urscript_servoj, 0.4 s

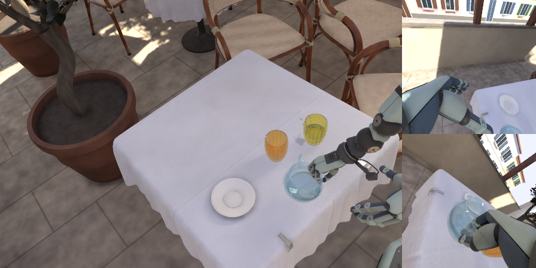R joints 141 2 14 117 11 17 0, 536 -136 98, 9 0 -100, 99 9 9, 0, tips 13 31 105, 17 44 105, 3 45 105, -10 56 102. L joints 161 24 64 99 71 -20 58, 505 97 438, 46 -58 -67, -58 -77 27, 81, tips 13 10 103, 18 -89 104, 3 -89 105, -11 -90 102. Torso joints 622. Camera 695 454 1060, 19 -62 -76, -98 -10 -16
servoj([2.4607, 0.0302, 0.2474, 2.0344, 0.1992, 0.3012, -0.0023]) # right
rq_move(254) # right
set_thumb([0.013, 0.031, 0.105]) # right
set_index([0.017, 0.044, 0.105]) # right
set_middle([0.003, 0.045, 0.105]) # right
set_ring([-0.010, 0.056, 0.102]) # right
servoj([2.8078, 0.4157, 1.1215, 1.7253, 1.2438, -0.3539, 1.0119]) # left
rq_move(0) # left
set_thumb([0.013, 0.010, 0.103]) # left
set_index([0.018, -0.089, 0.104]) # left
set_middle([0.003, -0.089, 0.105]) # left
set_ring([-0.011, -0.090, 0.102]) # left
set_torso([0.622])

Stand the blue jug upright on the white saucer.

servoj([2.3672, 0.0208, 0.2452, 1.7977, 0.1957, 0.1611, 0.0044]) # right
rq_move(255) # right
set_thumb([0.014, 0.043, 0.100]) # right
set_index([0.017, 0.039, 0.103]) # right
set_middle([0.004, 0.041, 0.103]) # right
set_ring([-0.011, 0.056, 0.102]) # right
